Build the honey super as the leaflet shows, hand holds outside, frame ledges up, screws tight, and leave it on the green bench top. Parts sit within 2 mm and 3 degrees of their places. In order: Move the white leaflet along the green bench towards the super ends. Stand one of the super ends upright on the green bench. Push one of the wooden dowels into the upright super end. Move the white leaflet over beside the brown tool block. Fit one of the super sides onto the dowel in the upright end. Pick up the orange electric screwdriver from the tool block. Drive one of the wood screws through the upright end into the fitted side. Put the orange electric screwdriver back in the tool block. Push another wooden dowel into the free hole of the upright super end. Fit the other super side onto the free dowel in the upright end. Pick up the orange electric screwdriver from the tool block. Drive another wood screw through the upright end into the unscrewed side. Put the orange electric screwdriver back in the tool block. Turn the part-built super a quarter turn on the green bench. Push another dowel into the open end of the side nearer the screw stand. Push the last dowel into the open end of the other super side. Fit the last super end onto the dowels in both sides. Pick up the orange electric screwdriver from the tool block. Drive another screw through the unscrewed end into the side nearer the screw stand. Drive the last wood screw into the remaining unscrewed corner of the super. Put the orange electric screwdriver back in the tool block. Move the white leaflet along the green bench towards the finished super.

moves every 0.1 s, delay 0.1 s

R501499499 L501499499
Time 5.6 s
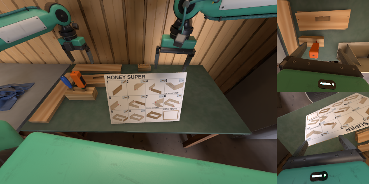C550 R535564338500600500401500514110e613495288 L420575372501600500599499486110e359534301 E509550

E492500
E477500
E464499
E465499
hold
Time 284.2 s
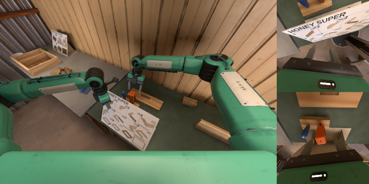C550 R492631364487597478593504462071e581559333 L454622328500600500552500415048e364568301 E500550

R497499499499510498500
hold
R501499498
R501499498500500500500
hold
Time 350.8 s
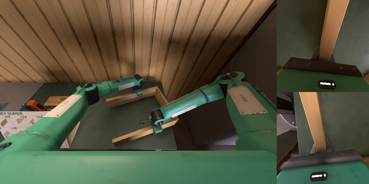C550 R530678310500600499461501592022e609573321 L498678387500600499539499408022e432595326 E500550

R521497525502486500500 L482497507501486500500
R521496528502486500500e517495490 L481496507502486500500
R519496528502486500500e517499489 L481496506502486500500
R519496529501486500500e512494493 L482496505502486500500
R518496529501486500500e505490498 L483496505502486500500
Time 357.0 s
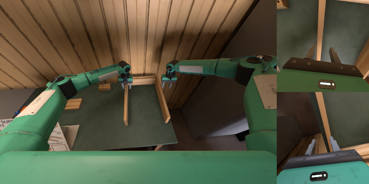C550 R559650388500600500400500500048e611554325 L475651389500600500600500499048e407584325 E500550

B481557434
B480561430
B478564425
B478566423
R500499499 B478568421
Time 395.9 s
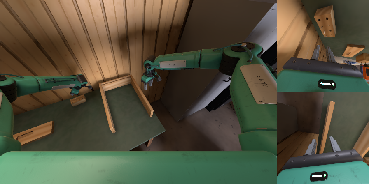C550 R518634374500600500429500429048e594546330 L353659381431572500506506400024e370566307 E500550

L492529501496502501500
L500523499
L502511498
L502503499
L501500499
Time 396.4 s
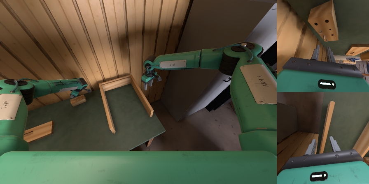C550 R518634374500600500429500429048e594546329 L349669382430571497503499400024e374573309 E500550

hold
hold
hold
L501505499500499501494
L500512500500498501500
L501515500e515514508
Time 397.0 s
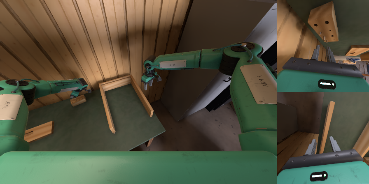C550 R518634374500600500429500429048e594546330 L349671382429571497504500400020e375574310 E500550

L500512500
L501510499
L501508498
L501504498
hold
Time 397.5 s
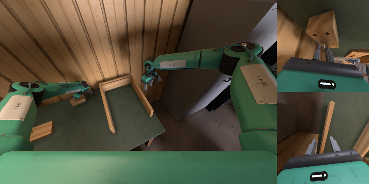C550 R518634374500600500429500429048e594546330 L348678382429571496505500400018e379579312 E500550

L501499499
L501499499500500500482
hold
hold
hold
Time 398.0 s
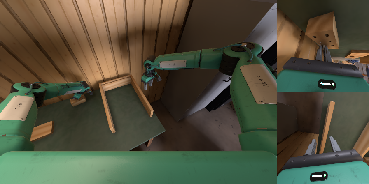C550 R518634374500600500429500429048e594546330 L348678382429571496505500400006e379580312 E500550

hold
hold
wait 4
L501489499
L501480499
L501473499
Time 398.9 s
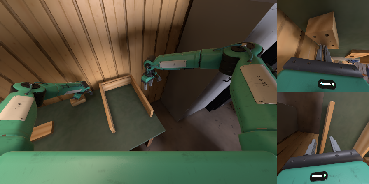C550 R518634374500600500429500429048e594546330 L348677382429571496505500400006e379579312 E500550

L501471498
L501464499e491478497
L501460499500499500500e491477497
L501471499e495485498
Le501497501
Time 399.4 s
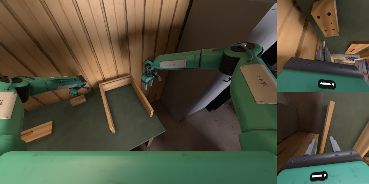C550 R518634374500600500429500429048e594546330 L349661382429571497505500400006e372567309 E500550

hold
L501499499
B499500501
B493496505
B482489512
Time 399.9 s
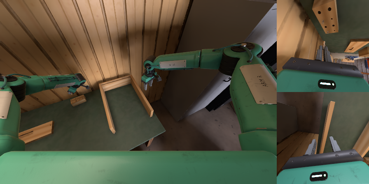C550 R518634374500600500429500429048e594546329 L349659382429571496505500400006e371566308 E500550

B469482519
B458476525
B451472529
B448470532
B449471532
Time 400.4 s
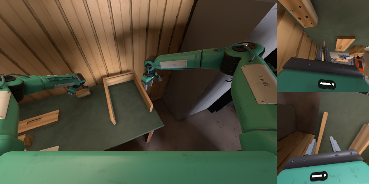C550 R519634374500600500429500429048e595546329 L349658382429571496505500400006e371565308 E500550

B455474528
B463479523
B474485516
B487493508
hold
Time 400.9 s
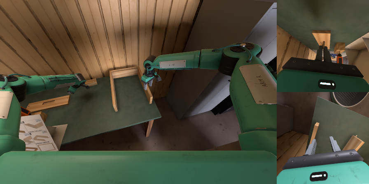C549 R518634375500600500429500429048e593547331 L348658383429571496505500400006e371566310 E500550

hold
hold
hold
hold
hold
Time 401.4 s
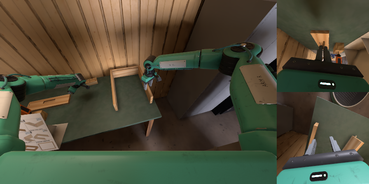C550 R518634374500600500429500429048e595546329 L349659382429571496505500400006e372566308 E500550

hold
hold
hold
hold
R506505506500507500500 L522495495507497499500
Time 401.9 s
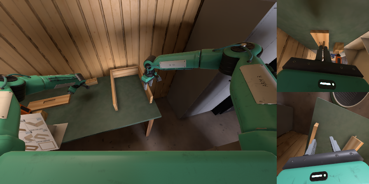C550 R518634374500600500429500429048e594546329 L349659382429571496505500400006e372566308 E500550

R511512514500515500500 L543494493514494497500
R514516518500519500500 L553493492517492497500
R514516518501518500500 L552494492516492496500e502497503
R513516518501518500500 L552495492516492496500e504497504
R512517516500518500500 L551495491516492495500e505500505
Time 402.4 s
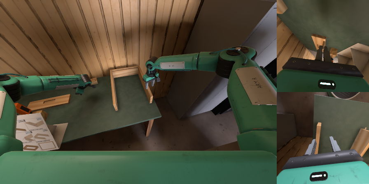C550 R523641383500600500413500451048e593551330 L370656379433574506517523404006e369563307 E500550

R511520514500518500500 L552496491516492494500
R509523511501516500500 L551496491515492494500
R505529506501510500500 L552497492515491494500
R503531502 L552497491515491494500e513508510
R501522499 L552498491515491494500e514507511
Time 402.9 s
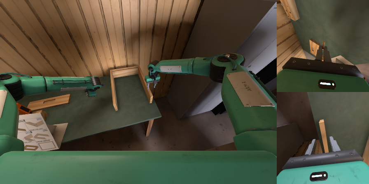C550 R527652389500600500403500474048e591558331 L395655375439577517533544417006e371564309 E500550

L552498491515492493500e516508512
L551499490514492492500e516511511
L551498490514491492500e517512511
L551499491514491492500e521514513
L552500491514491491500e523515513
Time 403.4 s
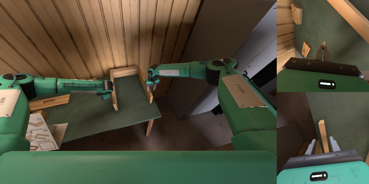C550 R527658389500600500403500475048e589562331 L422655371446579528552558437006e379569314 E500550

L552500492514491490500e524516512
R501499499 L551501491513492490500e525518511
L552502490513492490500e527519511
L551502491513491490500e530519511
L551502492513491490500e532520510
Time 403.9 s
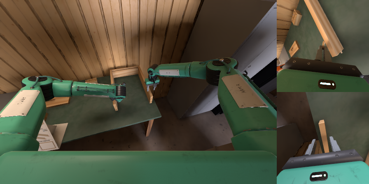C550 R527658389500600500403500475048e589562331 L449655366454579540571560462006e391577320 E500550

L552503491512492489500e533521508
L551504491512492489500e533522506
L551504492512492488500e534521505
L551506492511492488500e535523503
L551507492511492487500e536523501
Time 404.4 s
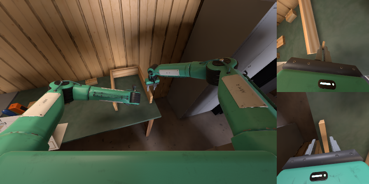C550 R527658389500600500403500475048e589562331 L479658362463578551587548490006e412591324 E500550

L551508492511492487500e537523499
L550509493511492487500e537523496
L550511493510492486500e538523494
L550514494510492486500e538522492
L548516495510493486500e537522490
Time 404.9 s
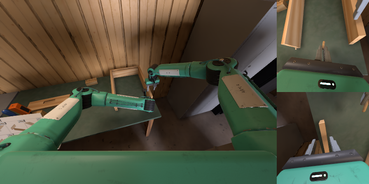C550 R527658389500600500403500475048e589562331 L506663358473575560596526512006e432603322 E500550

L546519496509493486500e536522487
L539524500508494487500e532521486
L531528505507495489500e527519486
L516531511504497493500e517514489
L502529514e508509492
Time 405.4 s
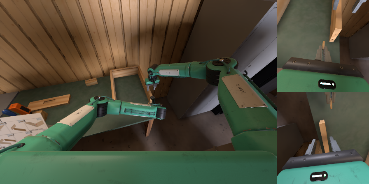C550 R527658389500600500403500475048e589562331 L525674359480571568597503525006e446612317 E500550

L495520512500501499500e501505496
L496511506e499502498
L497503502
hold
hold
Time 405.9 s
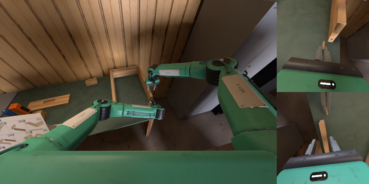C550 R527658389500600500403500475048e589562331 L526683364482571568597500525006e448615314 E500550

hold
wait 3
R498499498 L498499499
hold
hold
hold
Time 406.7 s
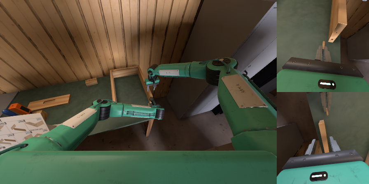C550 R527659389500600500403500475048e589562331 L526683364482571568597500525006e448615314 E500550

R497511498
R495524497
R495530497
R498530499 L499499500
R499530499
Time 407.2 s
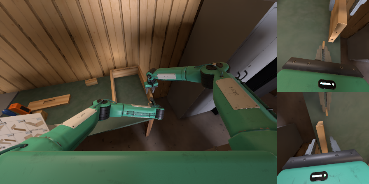C550 R526668388500600500403500475048e586567331 L526683364482571568597500525006e448615314 E500550

R500528498
R500517498
R499505499
hold
R499499499500500500460
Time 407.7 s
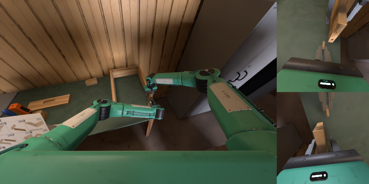C550 R526678388500600500403500475048e582575331 L526683364482571568597500525006e448615314 E500550

R499499499500500500460
R499499498500500500465
hold
hold
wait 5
L507502503500501500500
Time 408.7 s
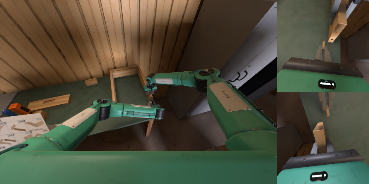C550 R526678388501600500403501475022e582575331 L525683364482571568597500525006e447615314 E500550

L514505507500503500500
L516505509500504500500
L512504509
L506502505500502499500
hold
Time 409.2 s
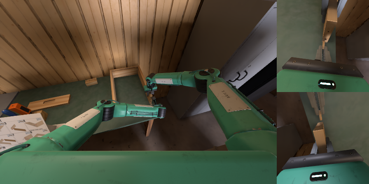C550 R526678388501600500403501475022e582575331 L532686368485571569598501521006e454615313 E500550

hold
L499498499
hold
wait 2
L499499501
L498499504
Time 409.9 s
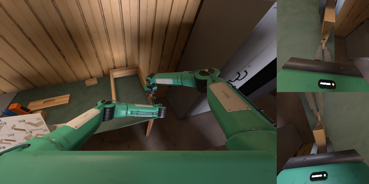C550 R526678388501600500403501475022e582575331 L532686368486571569598500520006e454615313 E500550

L498499505
L498499505
R499499496 L498498506
R500499495 L497498507
hold
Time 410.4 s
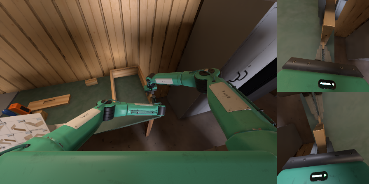C550 R526678388501600500403501475022e582575331 L532686371486572568598500521006e454614313 E500550

L498499504
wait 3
R499499497 L498499501
R499499499 L498499499e502497503
L499499499e502497502
L499499499501500501512
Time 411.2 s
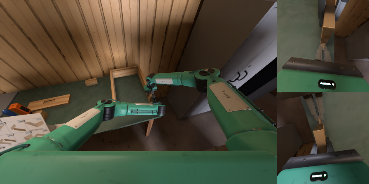C550 R526678388501600500403501475022e582575331 L531686372486571569598500521006e454613314 E500550

hold
hold
hold
L499499498
L500499494
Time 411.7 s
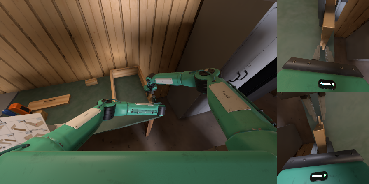C550 R526678388501600500403501475022e582575331 L531686372485571569598500521018e455613314 E500550

L501499490
L502499489
L502498491
hold
hold
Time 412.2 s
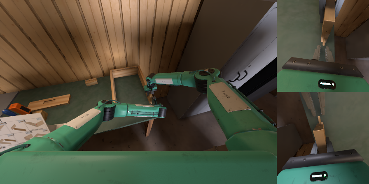C550 R526678388501600500403501475022e582575331 L532686368485571569598500521018e454614313 E500550

L499499499500500500482
hold
hold
hold
L499499500
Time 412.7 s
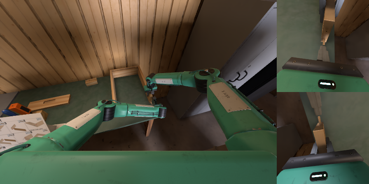C550 R526678388501600500403501475022e582575331 L532686368485571569598501521000e454614313 E500550

L499499503
R499499498 L498499506
R499499497 L497499507
R499499494 L496499510
R499499492 L496499512
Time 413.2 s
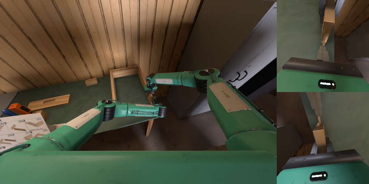C550 R526678388501600500403501474022e582575331 L532686369485571568598500521000e454614313 E500550

R500499491e504497499 L495499513
R500499489 L495499514
R500499488 L494499516
L494499515502500500500
hold
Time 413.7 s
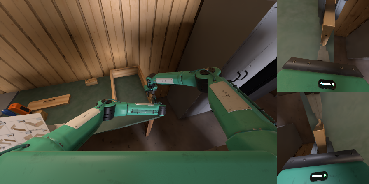C550 R526678388501600500403501474022e583574331 L532686370486572568598500521000e455614313 E500550

hold
R499499489 L494499512
R498499493 L495499506
R497499497 L497499499e501498501
L498496495
R498499498 L500493490501500500518
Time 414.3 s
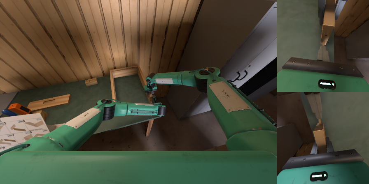C550 R526678388501600500403501474022e582574331 L532685370485571569598500521000e454614314 E500550

L502490486
L502489485
L501492490
hold
hold
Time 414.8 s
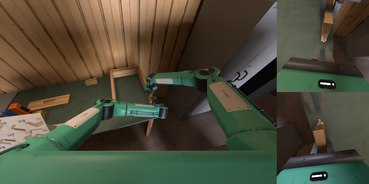C550 R526678388501600500403501475022e582574331 L533681365485571569598500521018e453613314 E500550

hold
hold
hold
R498498499500500501526
hold
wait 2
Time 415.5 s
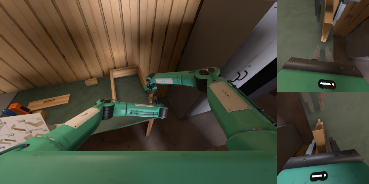C550 R525678388500600500403500474048e582574331 L533682365485571569598500521018e453613314 E500550

hold
hold
R499491499 L500491496
R499476499 L501476491
R500464499 L502462490e495486510
